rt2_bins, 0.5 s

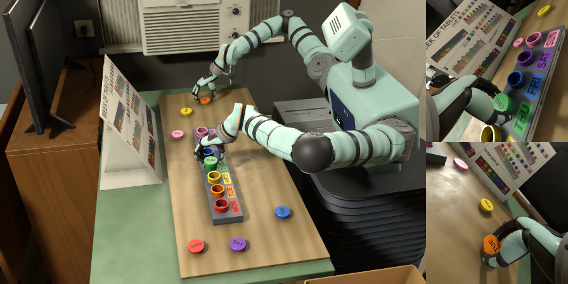R 523 -418 27, 0 1 -100, 100 0 0, 40, tips 13 13 105, 18 65 105, 4 65 105. L 571 26 62, 0 0 -100, -91 42 0, 39, tips 13 -14 105, 18 -65 106, 4 -65 105. Base. Camera 734 1069 871, -13 -81 -57, -99 17 -1

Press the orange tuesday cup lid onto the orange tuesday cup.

0 129 128 125 128 128 128 184 129 135 127 128 125 127 128 127 127 129 129 136 128 128 129 70 128 137 128 128 119 128 128 120 128 128 128 128
